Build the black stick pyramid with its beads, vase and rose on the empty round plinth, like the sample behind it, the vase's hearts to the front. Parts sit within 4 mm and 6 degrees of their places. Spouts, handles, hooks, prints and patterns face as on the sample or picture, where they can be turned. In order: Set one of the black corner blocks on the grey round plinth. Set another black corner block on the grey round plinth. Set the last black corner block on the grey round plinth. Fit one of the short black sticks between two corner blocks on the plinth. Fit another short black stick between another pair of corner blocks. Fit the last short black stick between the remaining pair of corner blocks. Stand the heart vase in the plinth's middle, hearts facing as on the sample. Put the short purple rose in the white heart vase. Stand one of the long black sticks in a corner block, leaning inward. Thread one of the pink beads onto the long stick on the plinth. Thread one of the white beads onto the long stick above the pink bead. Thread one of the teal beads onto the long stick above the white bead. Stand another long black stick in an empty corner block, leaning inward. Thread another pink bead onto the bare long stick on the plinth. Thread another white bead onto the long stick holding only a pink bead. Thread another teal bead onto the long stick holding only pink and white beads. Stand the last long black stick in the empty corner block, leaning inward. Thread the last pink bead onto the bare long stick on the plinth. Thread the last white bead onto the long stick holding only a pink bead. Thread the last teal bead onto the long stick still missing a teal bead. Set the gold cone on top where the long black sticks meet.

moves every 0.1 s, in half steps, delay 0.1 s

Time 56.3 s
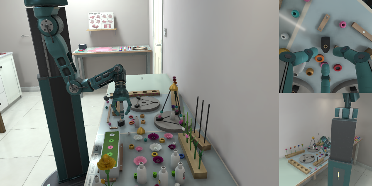C521 R473641526500600500491500600036t500474653i523513652m477513652e408602542

R500540500
R500532500
R500520500
R500510500
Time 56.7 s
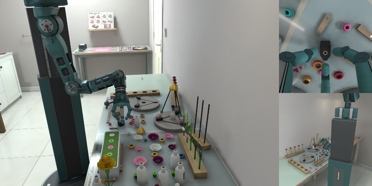C521 R472649526500600500490500600036t500474653i523513652m477513652e406602542

hold
hold
hold
Rt500508500i493496500m506497500
hold
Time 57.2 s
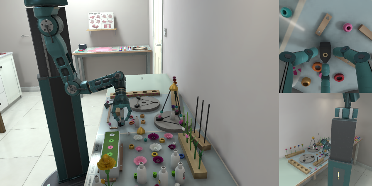C521 R472650526500600500490500600036t500474653i523513652m477513652e405602542

Rt500507500
Rt500504500i495497500
Rt500506499i493496499
Rt500508498i491495497
Rt500509496i489493495
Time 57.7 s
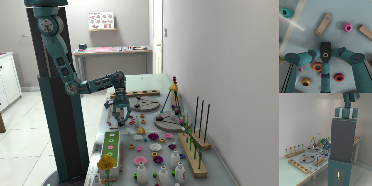C521 R472650526500600500490500600024t500480654i518510654m482510653e405602542

Rt500510495i487492493m502499500
Rt500511494i486492492
Rt500512493m503498499
hold
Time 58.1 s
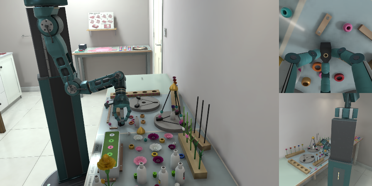C521 R472650526500600500490500600023t500481653i517510654m482510653e405602542

hold
R500492500
R500480500
R500466500
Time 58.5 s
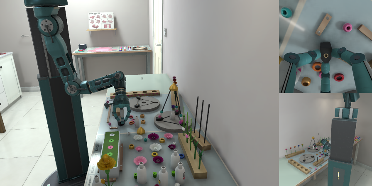C521 R472649526500600500490500600022t500482652i518510653m483510653e405602542

R503458501502504499500
R511460503509520491500
R523470508514536481500
R539478512518546474500
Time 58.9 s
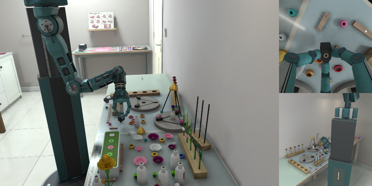C521 R474641527503600502496498600022t500482652i518510653m483510653e408602542

R553484516521550472500
R562490520521550472500
R568496524521550472500
R572498526522552474500
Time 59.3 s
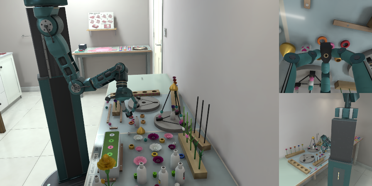C521 R485637530526596511530481594022t500482652i518510653m483510653e413600541

R573498528521554477500
R569500528520554479500
R562502529521554481500
R556502530522556486500
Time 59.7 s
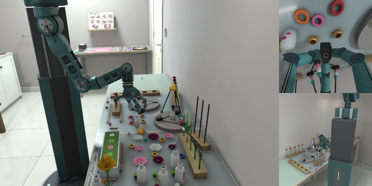C521 R501637536547587511558460571022t500482652i518510653m483510653e420597542

R552500531521556488500
R545500532520556491500
R537500534521558493500
R530500536520558495500
